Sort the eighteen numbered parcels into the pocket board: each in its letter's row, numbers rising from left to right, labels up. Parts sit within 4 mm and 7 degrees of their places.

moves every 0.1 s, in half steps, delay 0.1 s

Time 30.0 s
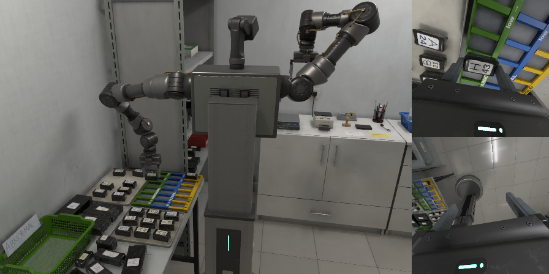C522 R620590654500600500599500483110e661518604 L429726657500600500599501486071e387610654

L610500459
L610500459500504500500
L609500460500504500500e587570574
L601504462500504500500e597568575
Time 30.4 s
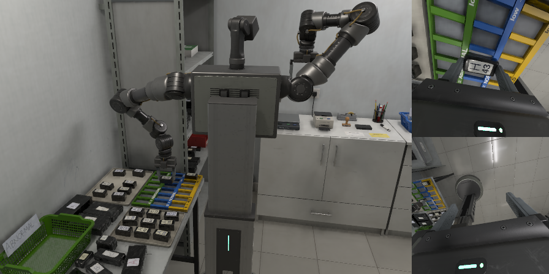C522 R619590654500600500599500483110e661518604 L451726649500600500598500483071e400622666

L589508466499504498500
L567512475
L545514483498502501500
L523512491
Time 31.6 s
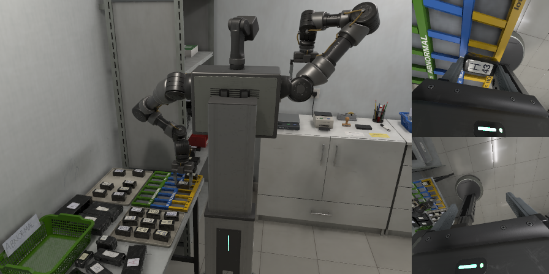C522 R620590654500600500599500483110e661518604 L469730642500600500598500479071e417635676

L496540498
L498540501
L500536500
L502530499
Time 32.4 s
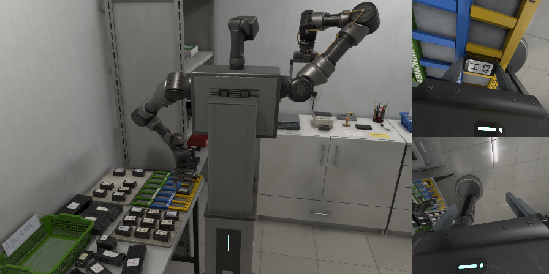C522 R620590654500600500599500483110e661518604 L468741642499600500598501479080e417640671

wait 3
L500490500
L499478498
L496460486500496500500e492484507
L493450467500488500472e489488502
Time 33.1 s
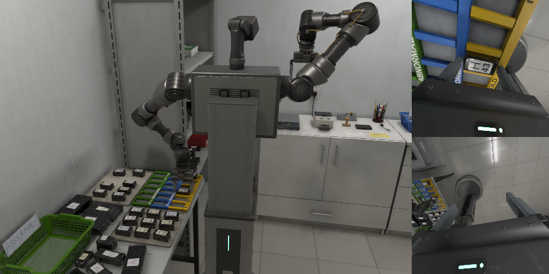C522 R620590654500600500599500483110e661518604 L468739642499600500598501479080e417639672

L486448436500474500500e482498485
L482460413500462500500e473514462
L482476409500456500500e461520442
L486490420500456500500e446520423
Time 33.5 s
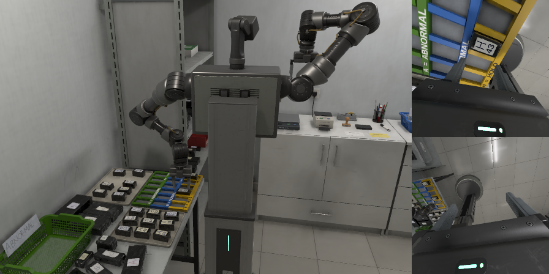C522 R620590654500600500599500483110e661518604 L466729631500600500600500495057e413639669

L490498427499458498500e427512390
L492500438499462498500e420506366
L490498450500466500500e428504357
L491498461502470499500e451508364
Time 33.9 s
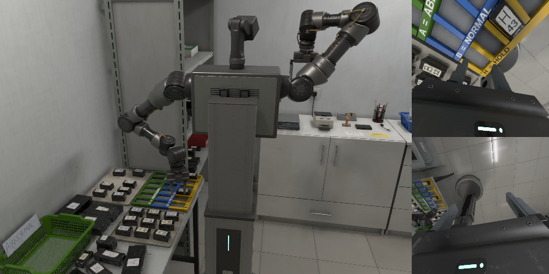C522 R620590654500600500599500483110e661518604 L463728616500600499597500523052e401642650

L492500466502472499500e472514373
L489500465502470499500e488520380
L485502458503466501500e498524381
L483504438503452501500e509522381
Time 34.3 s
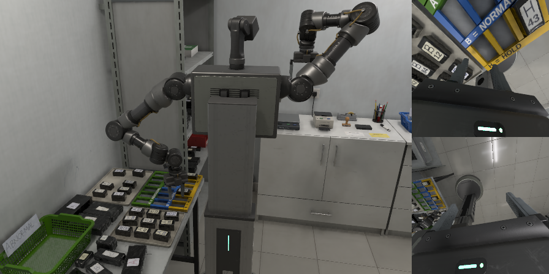C522 R620590654500600500599500483110e661518604 L461728607500600498591501543052e394644625

L477504414503434501500e510512374
L475504397503424501500
L475504390503420501500
L477506398503424501500
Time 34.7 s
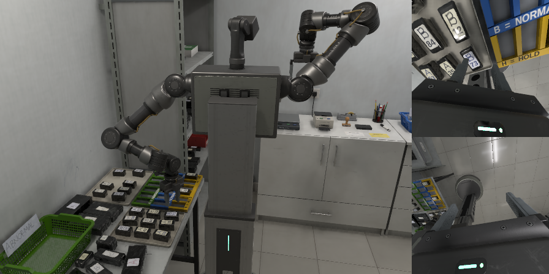C522 R620590654500600500599500483110e661518604 L458728592500600499567501574052e395646603

L482510409503430501500
L487514434500440500500
L491516452500448500500
L495514475500464500500
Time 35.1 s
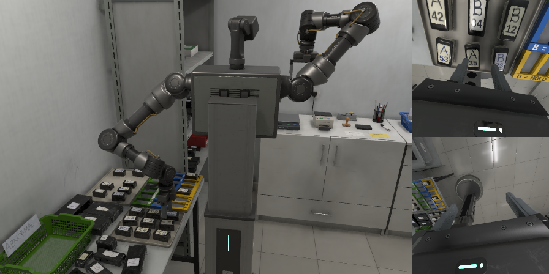C522 R620590654500600500599500483110e661518604 L453730574500600500524500597052e396644591

L498512489500480500500
hold
L501504502498498501500
L500500500
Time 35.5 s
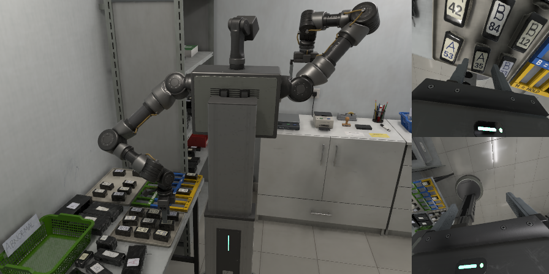C522 R620590654500600500599500483110e661518604 L453732570500600500507500600052e396644590

hold
hold
L502514499e504510511
L502528499
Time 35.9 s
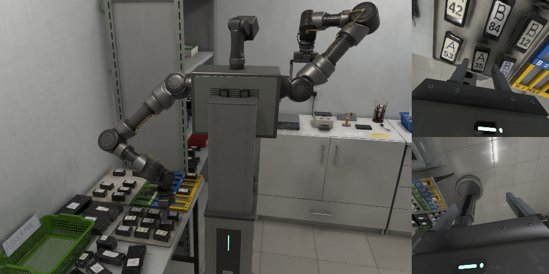C522 R620590654500600500599500483110e661518604 L453733570500600500507500600052e396645591

L503538501502502499500
L500536500
L500530500
L500522500
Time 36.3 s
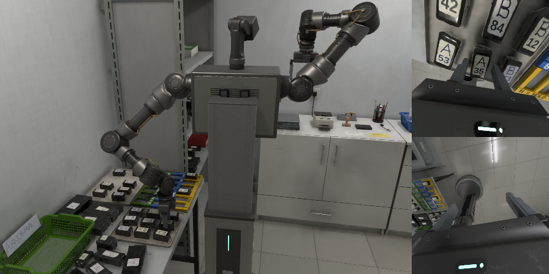C522 R620590654500600500599500483110e661518604 L453739570500600501508499600052e398647592

hold
hold
hold
L500500500500500500482
hold
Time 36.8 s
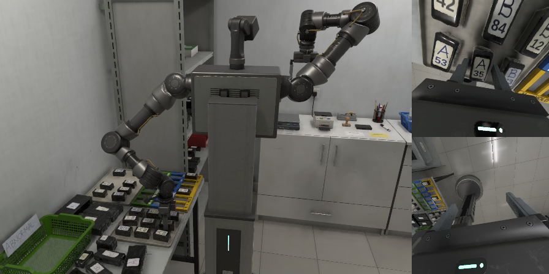C522 R620590654500600500599500483110e661518604 L453741570500600500508500600052e398648593

L500502500
hold
hold
hold
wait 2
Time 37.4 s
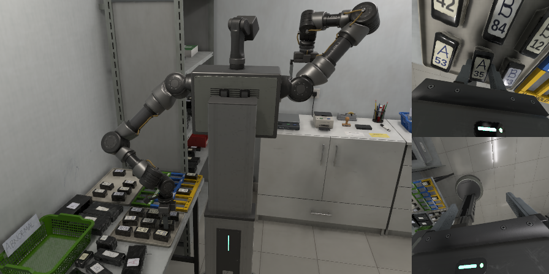C522 R620590654500600500599500483110e661518604 L453741570500600500508500600037e398648593

L500492500
L500480500
L500458500
L497442506
L487438526
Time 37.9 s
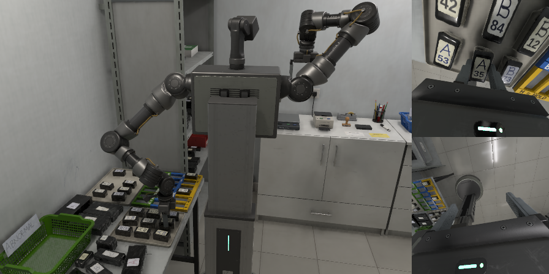C522 R620590654500600500599500483110e661518604 L453738570500600500508500600037e397647592

L477446553
L467462579500502500500
L462476598500504500500e452454593
L459490608
